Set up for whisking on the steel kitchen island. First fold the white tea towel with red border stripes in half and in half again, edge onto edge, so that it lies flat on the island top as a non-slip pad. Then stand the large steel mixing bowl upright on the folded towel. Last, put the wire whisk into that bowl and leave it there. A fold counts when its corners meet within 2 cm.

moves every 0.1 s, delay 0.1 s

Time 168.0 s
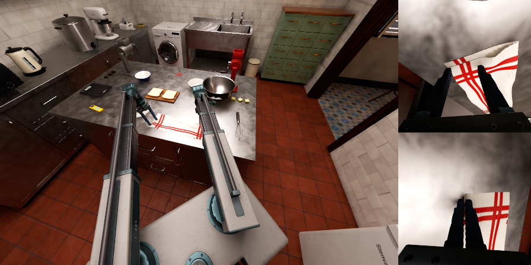C552 R512673398520594470474476406002e504614392 L420672406533592480558497582039e407614394

L500502499503500505500
L500502499503500504500
L500501499503499504500
L500501499503499503500
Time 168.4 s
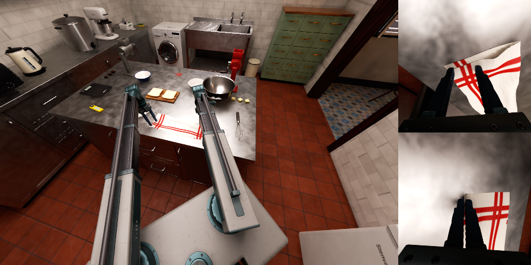C552 R512673398520594470474476406002e504614392 L420674406527595483558498581039e410614391

L500500499503500503500
L500500499
L500500500501500502500
hold
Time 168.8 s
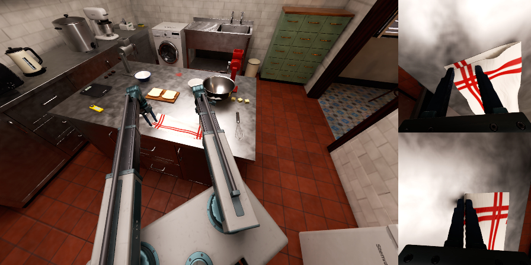C552 R512673398520594471474476406002e504614392 L420674406523596486558498582039e412614391

hold
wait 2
R499499500
hold
hold
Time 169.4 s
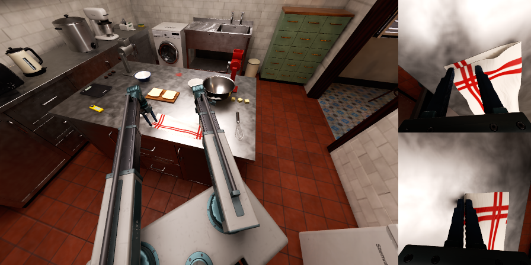C552 R511673399520594470474476406002e503614393 L420674406523596486558498582039e412614391

hold
L500499500500500500507
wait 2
L500499500501500500500
hold
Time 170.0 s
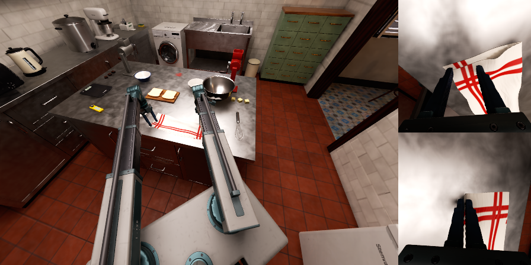C552 R511673399520594470474476406002e503614393 L420674406523596486558498582044e412614391

hold
L500499500500499500500
L500499501500497500500
L500499502501495500500
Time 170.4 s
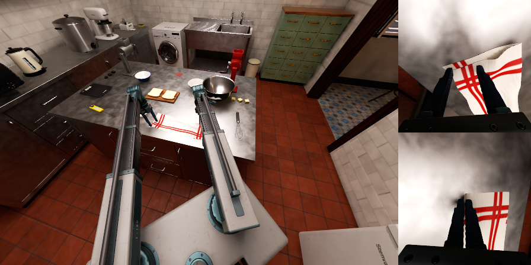C552 R511673399520594471474476406002e503614392 L420674406523596486557498582045e412614391

L500499502501494500500
L500499502500495500500
hold
hold
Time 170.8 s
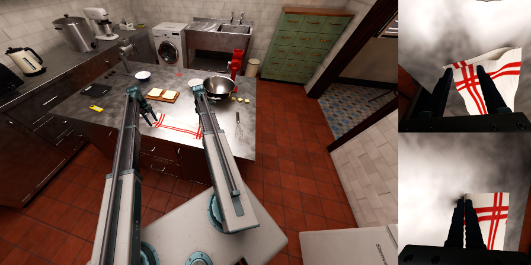C552 R511673399520594471474476406002e503614393 L420674407524596488551498586045e411614391

hold
L500499500500500499500
L500497500499500497500
L500496500498500496500
L500496499498500496500
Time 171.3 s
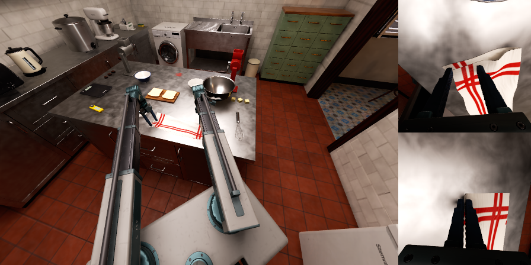C552 R511673398520594470474476406002e504614392 L420674407526596487551498586046e410614391

L500496498499500497500
hold
hold
hold
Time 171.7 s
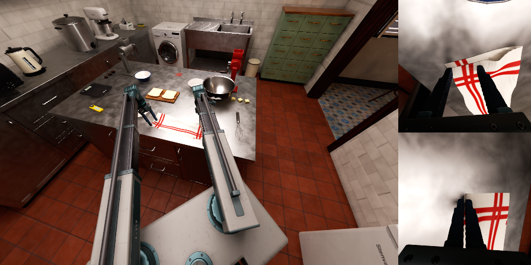C552 R511673398520594471474476406002e504614392 L420673407529595485551497586046e409614392

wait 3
R500499498
hold
hold
R500498499
L501497500500499500465
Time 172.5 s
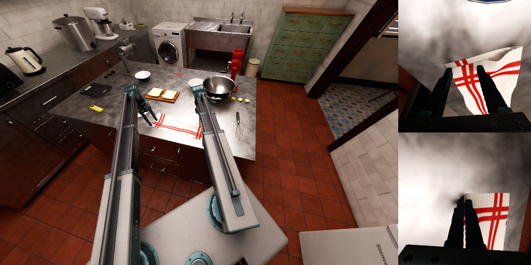C552 R511673398520594471474476406002e504614392 L420673407529594485551497586046e408614392

L505496504499496498500
L508494509498492496500
L508495511499488497500
L506497510501485499500
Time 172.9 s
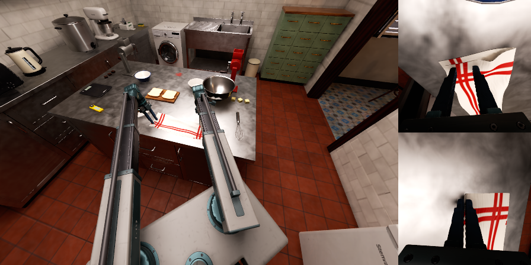C552 R511673398520594470474476406002e504614392 L423672410535593487541497591015e408614394

L504498507502487501500
L502499504502490501500
L501500502502494502500
L500500500502498503500
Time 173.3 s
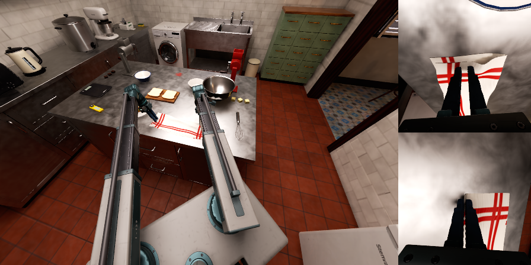C552 R511673398520594470474476406002e504614392 L424673413535594495526495596011e409614392

L500500499501500503500
L500500499501500503500
L500500499501500503500
L500499498501500502500
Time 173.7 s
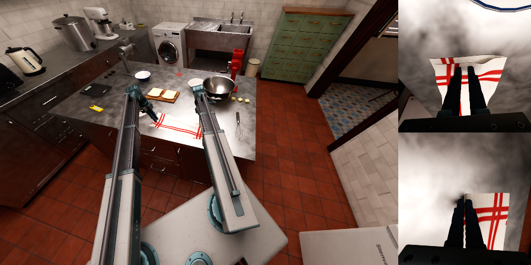C552 R511673398520594470474476406002e504614392 L424674413530595496526495596011e411614391

hold
hold
hold
L500499499501500501500
L500499500502500501510
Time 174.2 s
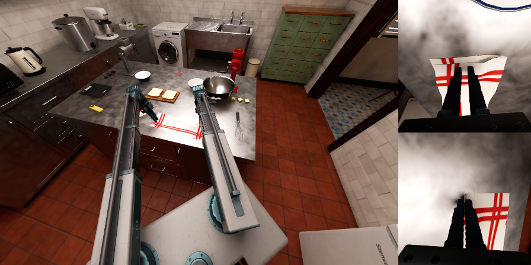C552 R511673398520594470474476406002e504614392 L424674413530595497526495596011e412614390

L501498502501500500500
L501498504500500500522
L502499506499500500500
L503499507499500500534
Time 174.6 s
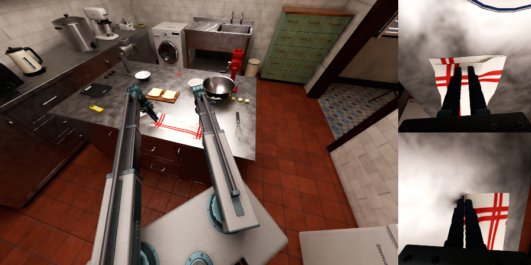C552 R511673398520594471474476406002e503614392 L424674415529596497526495596024e412614392

L502499506499500500500
L501499505499500501519
L502499506
L502499506500500500511
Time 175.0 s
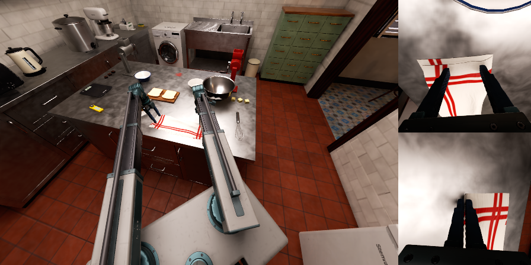C552 R511673398520594471474476406002e503614392 L425674418529596494526498597058e413614397

L502499506
L501499505501500500500
L501499504501500500497
hold
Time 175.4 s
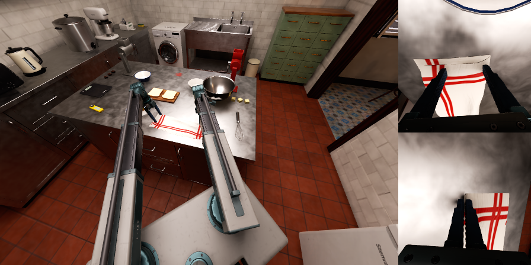C552 R511673398520594471474476406002e503614392 L425674420528596493526499597068e414614400

L500498500502500500496
L500498500502500500509
hold
hold
hold
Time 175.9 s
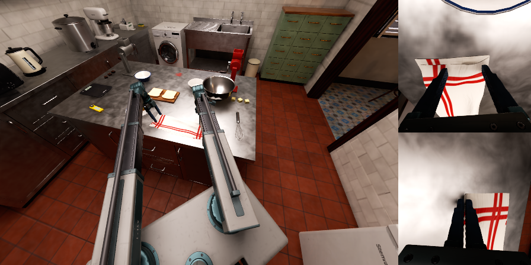C552 R511673398520594470474476406002e504614392 L425674420528596493526499597064e413614400

hold
hold
hold
L501499500501500500507
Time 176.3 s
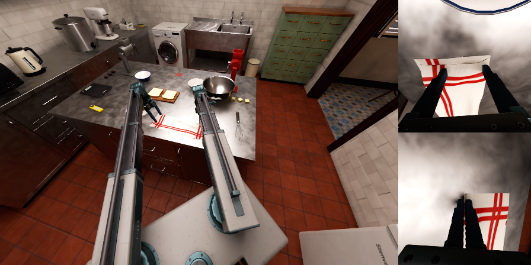C552 R511673398520594470474476406002e503614392 L425674420528596493526499597067e413614400

L501499501501500501500
L501499501500501501500
L501499501
L500499501501500501500
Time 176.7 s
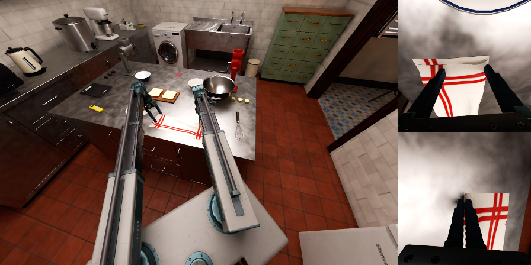C552 R511673398520594471474476406002e503614392 L426674420527596492527501596074e414614401

hold
hold
L500499501500500500500
L500497501500500497500
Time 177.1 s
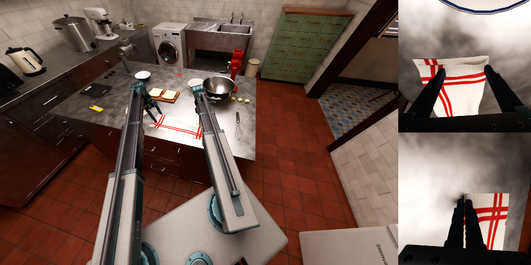C552 R511673398520594471474476406002e503614392 L425674421527596492526501596074e414614401

L500495500499500494500
L500492499498500492500
L500490499498500491500
L500490498498500491500
